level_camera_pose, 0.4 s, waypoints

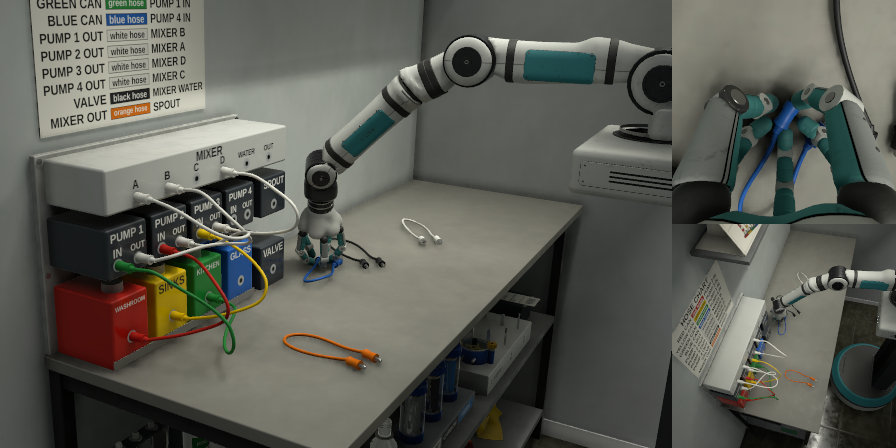R -19 624 1779, 0 94 34, 75 22 -62, 28, tips 0 -23 146, 25 -8 147, 14 18 146, -10 16 144, -20 -7 146. Base. Camera 641, 1 29 96, 100 -3 0
R495656695500594534575522438028t500500500i500500500m500500500r500500500l500500500 B500500500

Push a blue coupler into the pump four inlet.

R496658695501594534575522438004t500512494i482506490m489486491r507488493l515506491
